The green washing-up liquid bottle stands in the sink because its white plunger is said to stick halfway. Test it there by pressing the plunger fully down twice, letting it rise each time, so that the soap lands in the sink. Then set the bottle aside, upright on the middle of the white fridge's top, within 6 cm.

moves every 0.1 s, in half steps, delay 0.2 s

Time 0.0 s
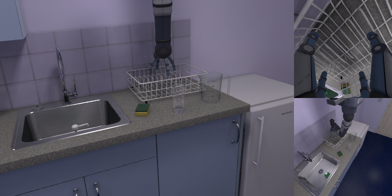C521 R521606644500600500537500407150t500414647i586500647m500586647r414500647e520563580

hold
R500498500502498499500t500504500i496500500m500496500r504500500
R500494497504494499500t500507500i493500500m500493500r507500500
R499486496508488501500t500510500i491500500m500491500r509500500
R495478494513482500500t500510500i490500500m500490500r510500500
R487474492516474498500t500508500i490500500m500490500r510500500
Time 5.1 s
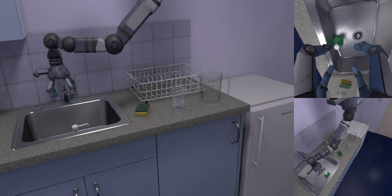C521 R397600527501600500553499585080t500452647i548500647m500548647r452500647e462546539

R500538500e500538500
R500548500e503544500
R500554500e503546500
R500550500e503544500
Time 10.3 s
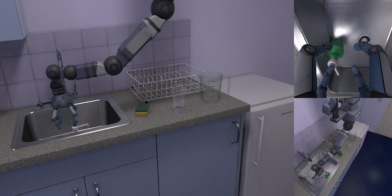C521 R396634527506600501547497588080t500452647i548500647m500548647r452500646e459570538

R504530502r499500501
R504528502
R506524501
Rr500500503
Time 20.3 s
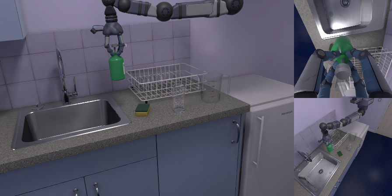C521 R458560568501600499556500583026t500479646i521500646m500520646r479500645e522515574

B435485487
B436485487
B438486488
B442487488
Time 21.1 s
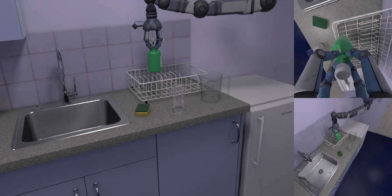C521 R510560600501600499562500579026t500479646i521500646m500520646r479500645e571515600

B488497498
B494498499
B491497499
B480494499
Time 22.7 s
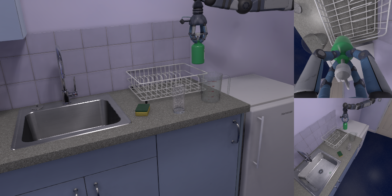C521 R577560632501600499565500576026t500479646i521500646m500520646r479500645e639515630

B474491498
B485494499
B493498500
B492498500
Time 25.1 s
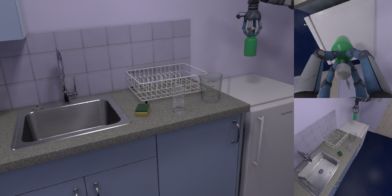C521 R666560664501600499563500578026t500479646i521500646m500520646r479500645e730515664

R498508501
R498524504
R502548509
R504568512
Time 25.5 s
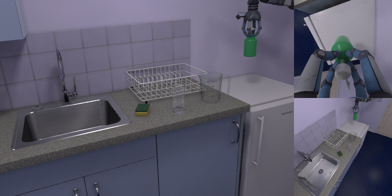C521 R666561664501600499563500578026t500479646i521500646m500520646r479500645e730516664

R508588517t501521488r530498481
R512596519500502500500
R520598520
R523596520500502500500
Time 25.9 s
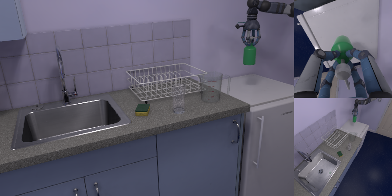C521 R667578667501600499563500578026t500479646i521500646m500520646r479500645e732527666

R526598521
R526596521500502500500
R525588516
R520576513
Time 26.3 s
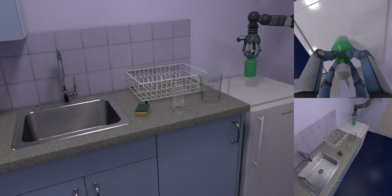C521 R673600671501600499564500577026t500479646i521500646m500520646r479500645e737545668

R512558506
R508540504
R501524502
R500516503
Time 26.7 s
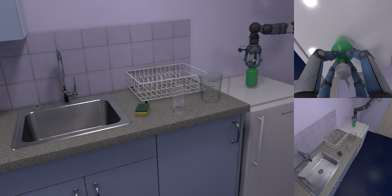C521 R676616673501600499564500577026t500479646i521500646m500520646r479500645e742554669

R498510501
R500508500
hold
R500502500
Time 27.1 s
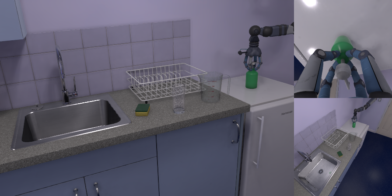C521 R677620674501600499564500576026t500479646i521500646m500520646r479500645e743555669

hold
hold
R500504500t500511495i483501492m500483492r516499492
Rt500499500i499500500m500499500r501500500
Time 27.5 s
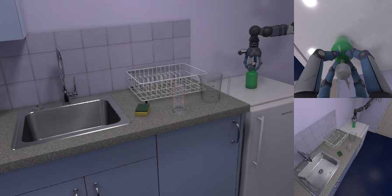C521 R677620674501600499564500577026t500479646i521500646m500520646r479500645e743555669

R501502502i501500500m500501500r499500500
hold
R501496502t500500499i501500499m500500499
R500486500m500501500r500500499
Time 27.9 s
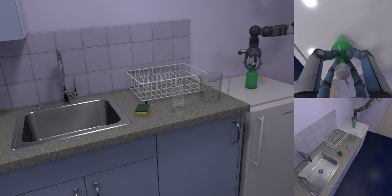C521 R677620673501600499564500577030t500476646i522500647m500522647r477499646e742555669

R498468501t500496500i505500500m501505500r496500500
R496450501500498500500t500490500i510500500m500510500r491501500
R496434501t500487501i512500501m500513500r487501501
R496424501500498500500t500488500i513500500m500513500r487500500
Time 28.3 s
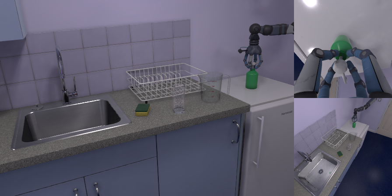C521 R676615674501600499564500577035t500474646i525500646m500525646r474499646e743555669

R496422501500496500500t500492500i510500500m500510500r491500500
R496428501t500497500i506500500r495500500
R497446500500498500500
R500466500
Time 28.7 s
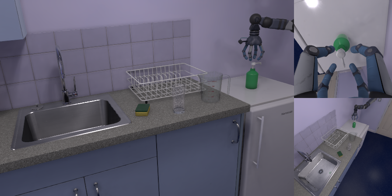C521 R675599674501600499562500578063t500460646i539500646m500539646r461500646e741552670

R500486500
R500496500
R500500500
hold
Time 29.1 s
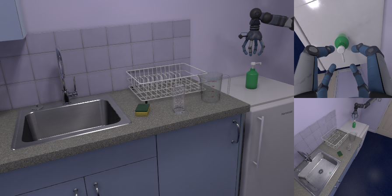C521 R675593674501600499562500579065t500460646i540500647m500540646r460500646e739549670

hold
hold
hold
hold
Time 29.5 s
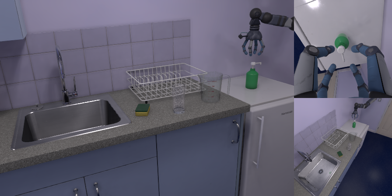C521 R675593674501600499562500579065t500460646i540500647m500540646r460500646e739549670

hold
hold
hold
hold
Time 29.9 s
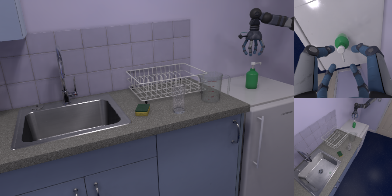C521 R675593674501600499562500579065t500460646i540500647m500540646r460500646e739549670

hold
hold
hold
hold
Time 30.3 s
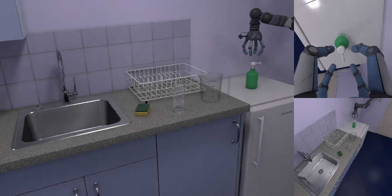C521 R675593674501600499562500579065t500460646i540500647m500540646r460500646e739549670

hold
hold
hold
hold
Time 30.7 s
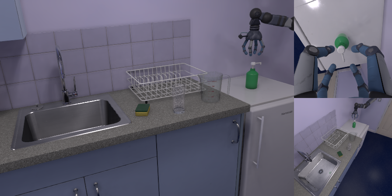C521 R675593674501600499562500579065t500460646i540500647m500540646r460500646e739549670

done
